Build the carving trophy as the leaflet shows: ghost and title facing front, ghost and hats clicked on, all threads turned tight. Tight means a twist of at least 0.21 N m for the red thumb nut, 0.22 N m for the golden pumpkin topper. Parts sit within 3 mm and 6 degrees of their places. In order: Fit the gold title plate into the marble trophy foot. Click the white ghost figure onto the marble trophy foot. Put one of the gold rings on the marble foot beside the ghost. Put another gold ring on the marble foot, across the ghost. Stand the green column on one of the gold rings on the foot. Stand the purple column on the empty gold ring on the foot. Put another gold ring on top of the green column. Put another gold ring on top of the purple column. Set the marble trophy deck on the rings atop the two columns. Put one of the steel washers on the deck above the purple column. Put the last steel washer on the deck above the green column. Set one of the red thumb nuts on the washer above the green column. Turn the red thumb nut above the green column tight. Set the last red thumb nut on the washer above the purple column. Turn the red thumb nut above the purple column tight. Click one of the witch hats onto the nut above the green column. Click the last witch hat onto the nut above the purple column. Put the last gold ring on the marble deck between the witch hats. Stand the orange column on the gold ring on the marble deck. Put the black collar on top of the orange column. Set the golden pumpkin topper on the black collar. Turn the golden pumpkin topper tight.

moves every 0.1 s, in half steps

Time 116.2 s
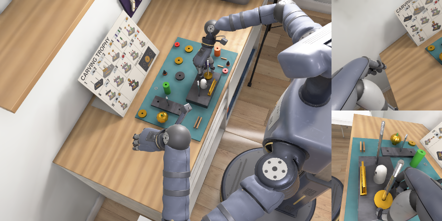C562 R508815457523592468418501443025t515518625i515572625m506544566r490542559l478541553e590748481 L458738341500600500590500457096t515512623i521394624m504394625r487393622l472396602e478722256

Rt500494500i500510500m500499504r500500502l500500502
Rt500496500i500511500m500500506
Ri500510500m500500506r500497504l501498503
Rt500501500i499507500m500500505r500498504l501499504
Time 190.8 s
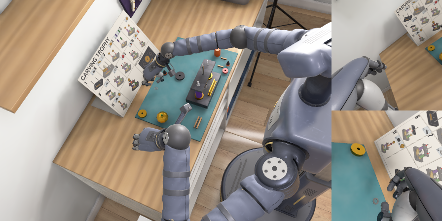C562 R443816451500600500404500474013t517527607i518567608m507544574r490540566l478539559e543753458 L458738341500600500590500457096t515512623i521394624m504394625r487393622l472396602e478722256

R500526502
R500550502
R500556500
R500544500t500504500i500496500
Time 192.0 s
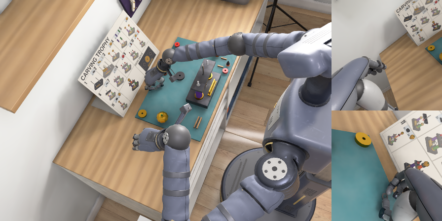C562 R443827451500600500404500474002t517534607i518559608m507544574r490540566l478539559e541757452 L458738341500600500590500457096t515512623i521394624m504394625r487393622l472396602e478722256

R502500502t501503498i501496498m500500497r500500498l501500498
R502480502r500500497
R506452500500496500500m500500497l501500497e514480531
R520426502500490500500m500500497r500500497e528472550
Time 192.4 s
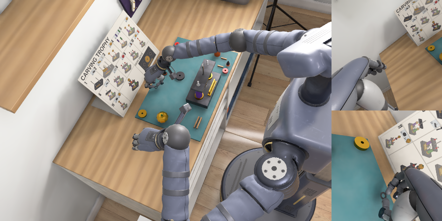C562 R444821451500600501404500472002t518534606i519558607m507544571r491540563l479539557e543755456 L458738341500600500590500457096t515512623i521394624m504394625r487393622l472396602e478722256

R538414503500484500500t500502499i500498499m500500497r500500497l500500498
R556416506498482500500m500500497l500501498
R568422507498482500500r499501499
R578432508498482500500i501497499r499501499
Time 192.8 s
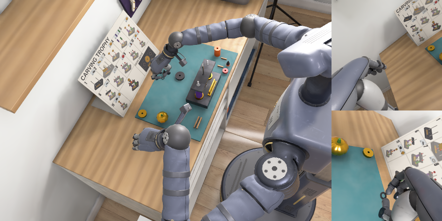C562 R456804452499600501408500460002t518534606i518558607m507544568r490540561l479540555e554750468 L458738341500600500590500457096t515512623i521394624m504394625r487393622l472396602e478722256

R582438506500482498500t500503499
R586444507500482498500i501496499m500500499r500501499l500500499
R590448507498480500500t500504498m500501498r500501498l500501498
R594454509498480500500
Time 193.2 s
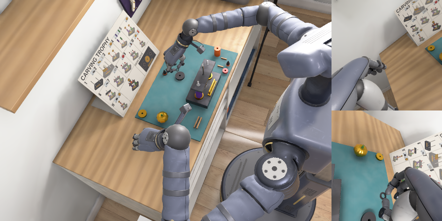C562 R474792454499600501415500448002t518534607i519558608m507544566r490541559l478541553e570746478 L458738341500600500590500457096t515512623i521394624m504394625r487393622l472396602e478722256

R594458509498482498500i500496498r500501498e576468532
R596462509498482498500m500500499e580464528
R596466509498480498500e583464522
R596474509500480500500
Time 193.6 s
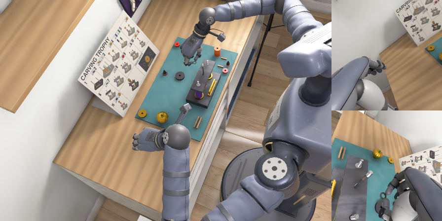C562 R495784456499600501423500437002t518534606i518558608m507545565r490542558l478541553e588739484 L458738341500600500590500457096t515512623i521394624m504394625r487393622l472396602e478722256

R590482509500482500500
R568496505498486498500
R542508503498488498500
R518508503
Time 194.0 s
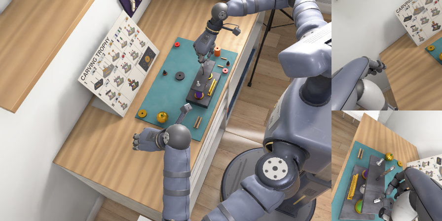C562 R508784457500600500429500429002t518534606i518558608m507545565r490542558l478541553e600733485 L458738341500600500590500457096t515512623i521394624m504394625r487393622l472396602e478722256

Rt500502499i501497498m500500501
Rm500500502r500500501l500499501
Rr500500502
R500502500m500499502l501499502
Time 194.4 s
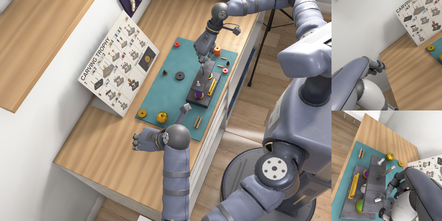C562 R508784457500600500429500429002t518534607i519557608m507544567r490542559l478540554e601733485 L458738341500600500590500457096t515512623i521394624m504394625r487393622l472396602e478722256

R500508498
R500516498
R500518500
R500516500
